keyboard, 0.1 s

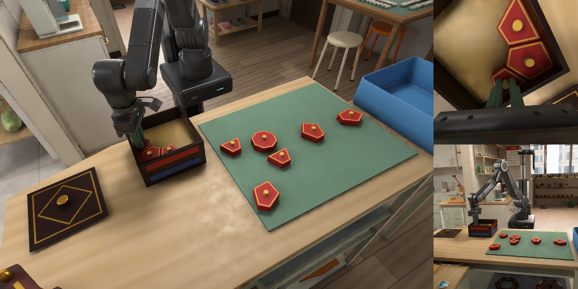R -261 524 528, 0 100 0, -6 0 -100, 12. Base. Camera 616, -4 72 69, 100 6 0

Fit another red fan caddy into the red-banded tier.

> z13
